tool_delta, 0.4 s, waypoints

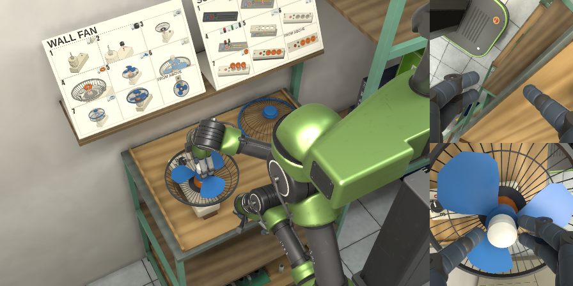R -61 1280 973, 0 100 0, 46 0 -89, 39, tips 0 -29 146, 12 28 147, -12 28 147. L 104 1356 811, 19 98 11, -85 11 51, 51, tips 0 35 146, 12 -34 147, -12 -34 146. Base. Camera 2354, -1 77 64, 100 1 0

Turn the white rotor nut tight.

R500499500501500429486t500508500i500493500m500493500 L500500500500500500501t500500500i500500500m500500500 B500500500
